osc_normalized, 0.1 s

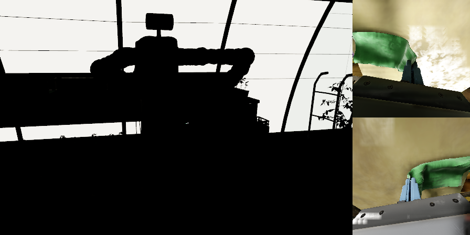R 897 16 880, 4 21 -98, -100 1 -4, 2. L 897 101 881, 3 -21 -98, 100 0 3, 3. Base. Camera 2051 -315 1282, -95 22 -23, 22 97 1

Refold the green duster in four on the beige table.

[-0.053, 0.001, 0.022, 0.005, -0.052, -0.001, 0.99, -0.044, 0.003, 0.029, 0.000, -0.054, 0.000, 0.98, 0.000, 0.000, 0.000]
